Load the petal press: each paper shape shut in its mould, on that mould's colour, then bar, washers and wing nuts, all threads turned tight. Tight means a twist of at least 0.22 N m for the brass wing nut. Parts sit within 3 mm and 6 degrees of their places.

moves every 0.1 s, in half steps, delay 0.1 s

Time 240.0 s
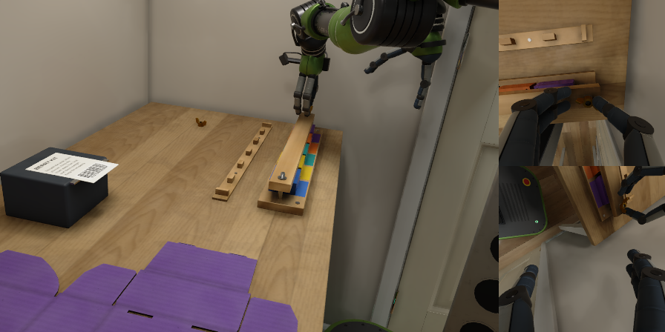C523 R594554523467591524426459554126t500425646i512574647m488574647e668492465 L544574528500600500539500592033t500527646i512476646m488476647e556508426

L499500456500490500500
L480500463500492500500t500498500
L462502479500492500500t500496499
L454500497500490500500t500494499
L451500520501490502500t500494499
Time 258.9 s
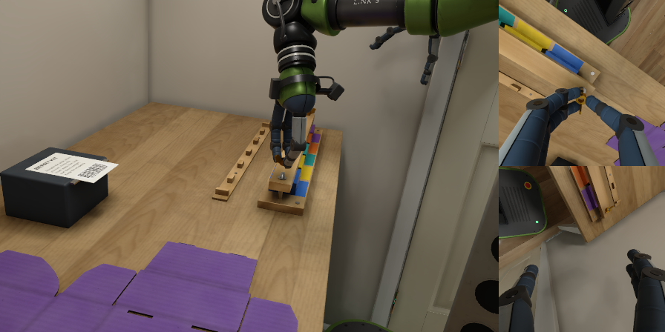C523 R595539522467591524426459554126t500425646i512574647m488574647e668477465 L521569426499600504525505403006t500514645i512490647m488491647e585489392

hold
L501502502
L499504503
L499508503
L498510501
L500512500
L500512500
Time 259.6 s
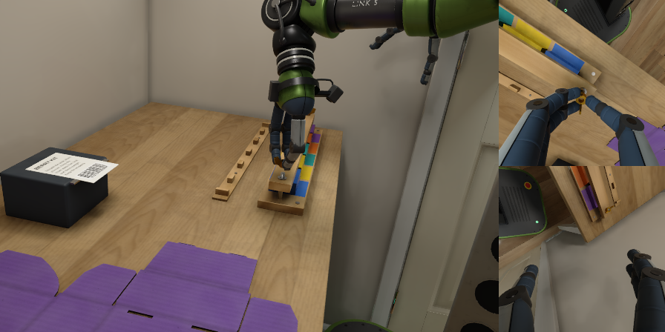C523 R595538522467591524426459554126t500425646i512574647m488574647e668477465 L521571426499600504525505403006t500514645i512490647m488491647e584490392

L500512500
L500512500
L500512500
L500512500
L500510500
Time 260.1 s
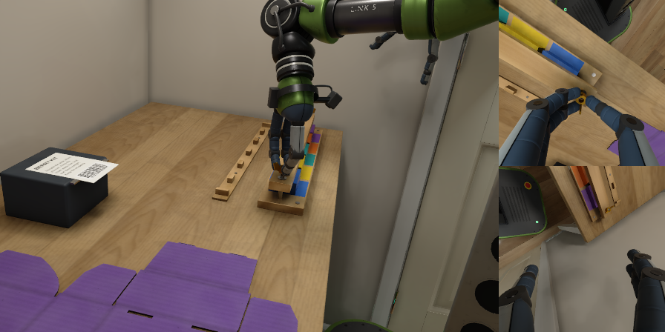C523 R595538522467591524426459554126t500425646i512574647m488574647e668477465 L521573426499600504525505403006t500514645i512490647m488491647e583490393

hold
L500504500
hold
hold
L500500500500518500500t500493498i500506498
L500502500500540500500t500489495i500509496m500508497
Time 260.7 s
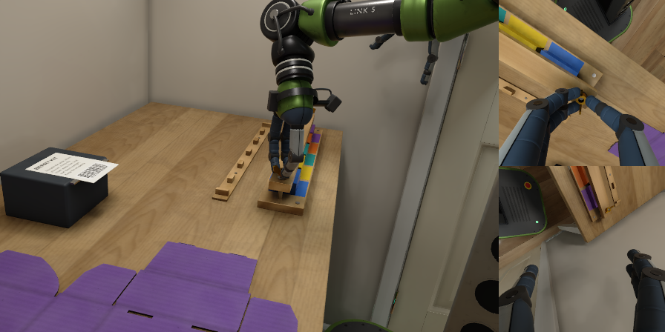C523 R595538522467591524426459554126t500425646i512574647m488574647e668477465 L521574426499600504523505403006t500514645i512490647m488491647e583490393

L498502501500566500500t500487494i500511495m500509496
L498502501500580500500m500508497
L500500500500574500500
L500500500500558500500t500491496i500509496m500505498
L500500500500536500500t500497499i500503499m500502499
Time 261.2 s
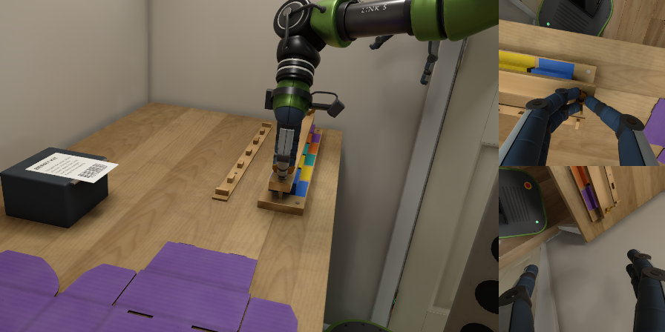C523 R595538522467591524426459554126t500425646i512574647m488574647e668477465 L520574426501600505477505403004t500513644i512490647m488492646e585488388

L501502502t500501500i500499500m500499500
L502500503498506501500t500502500i500498500m500498500
L502500508497502502500t500503500i500497500m500496500
L503500510495500503500t500504500i500496500m500495500
L503498512495500503500t500512500i500488500m500485500
